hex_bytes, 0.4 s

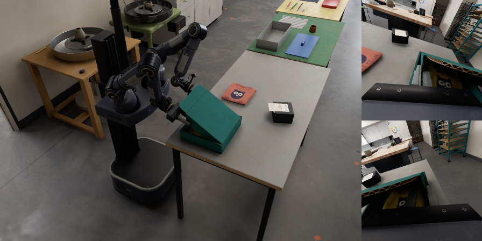R 7 1081 1265, 80 31 -51, -58 18 -80, 24. L 127 1081 1468, 84 31 -45, -41 -18 -89, 3. Base. Camera 1221, -2 65 76, 100 4 0

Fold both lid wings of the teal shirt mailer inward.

7FF7F97D6800800800BB3800800800800800800F66800800800
